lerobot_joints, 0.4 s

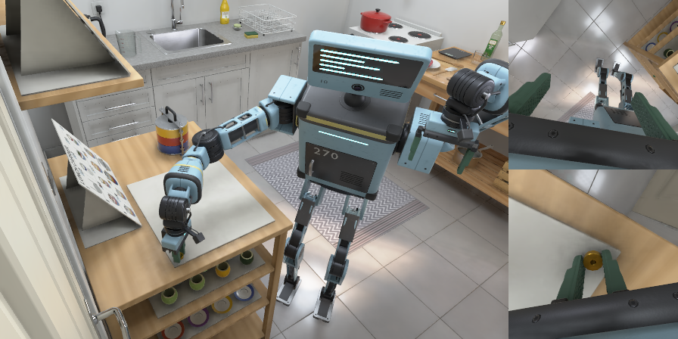R joints 97 36 -73 55 -105 89 -81, 632 -361 22, 0 0 -100, 99 15 0, 24. L joints 18 140 40 105 147 -97 40, 341 266 435, 0 0 -100, 0 -100 0, 110. Torso joints 440. Base. Camera 1235 118 970, -73 -29 -62, -41 91 6
{"right_j1.pos": 97.0, "right_j2.pos": 36.0, "right_j3.pos": -73.1, "right_j4.pos": 55.0, "right_j5.pos": -104.6, "right_j6.pos": 88.8, "right_j7.pos": -81.2, "right_grip.pos": 22, "left_j1.pos": 17.8, "left_j2.pos": 140.4, "left_j3.pos": 39.6, "left_j4.pos": 105.4, "left_j5.pos": 146.8, "left_j6.pos": -96.8, "left_j7.pos": 40.5, "left_grip.pos": 100, "t1.pos": 439.6, "forward.pos": 0.0, "left.pos": 0.0, "turn_left.pos": 0.0}

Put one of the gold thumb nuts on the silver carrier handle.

{"right_j1.pos": 98.3, "right_j2.pos": 41.5, "right_j3.pos": -72.2, "right_j4.pos": 62.7, "right_j5.pos": -103.3, "right_j6.pos": 92.1, "right_j7.pos": -79.1, "right_grip.pos": 0, "left_j1.pos": 17.9, "left_j2.pos": 140.5, "left_j3.pos": 39.7, "left_j4.pos": 105.5, "left_j5.pos": 146.8, "left_j6.pos": -96.8, "left_j7.pos": 40.6, "left_grip.pos": 100, "t1.pos": 439.6, "forward.pos": -0.1, "left.pos": 0.3, "turn_left.pos": 0.0}
